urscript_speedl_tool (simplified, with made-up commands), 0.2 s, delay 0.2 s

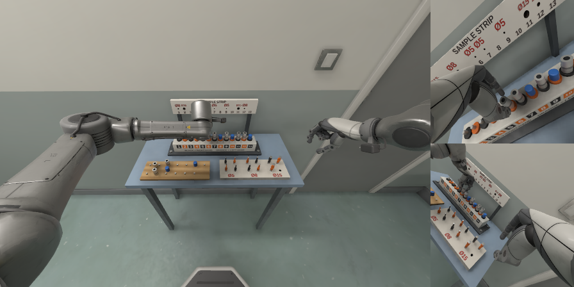R 356 363 372, -7 98 19, -34 -21 92, 17, tips 15 28 134, 17 73 135, 7 47 80, -11 44 72. L -38 490 592, 0 100 4, 1 4 -100, 18, tips 15 -27 134, 17 -74 136, 7 -48 75, -11 -43 68. Base. Head 0 43. Camera 594, 0 69 72, 100 0 0

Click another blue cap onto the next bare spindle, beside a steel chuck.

right: speedl(in_tool([0.000, 0.000, 0.000, 0.00, 0.00, 0.00]), a=5)
right: rq_move(213)
right: set_thumb([0.000, 0.000, 0.000])
right: set_index([0.000, 0.000, 0.000])
right: set_middle([0.000, 0.000, 0.000])
right: set_ring([0.000, 0.000, 0.000])
left: speedl(in_tool([-0.005, 0.005, -0.071, 0.00, 0.00, 0.00]), a=5)
left: rq_move(212)
left: set_thumb([0.000, 0.000, 0.000])
left: set_index([0.000, 0.000, 0.000])
left: set_middle([0.000, 0.000, 0.000])
left: set_ring([0.000, 0.000, 0.000])
set_base([0.000, 0.000, 0.00])
set_head([0.00, 0.00])
